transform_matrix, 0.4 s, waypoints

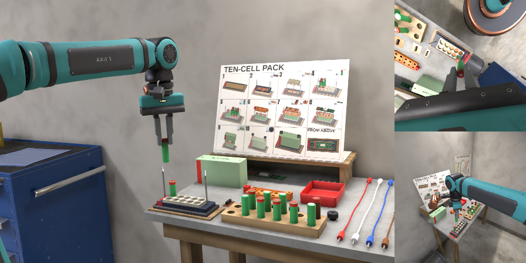R 441 203 196, 0 0 -100, -99 13 0, 17. Base. Camera 140 -806 412, 36 91 -19, 92 -38 -7
matrix: -0.132 -0.991 -0.002 0.441 -0.991 0.132 -0.002 0.203 0.002 0.002 -1.000 0.196; gripper: 0.017
base: 0.000 0.000 0.000

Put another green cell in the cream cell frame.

matrix: -0.131 -0.991 -0.002 0.439 -0.991 0.131 0.001 0.203 0.000 0.002 -1.000 0.110; gripper: 0.011
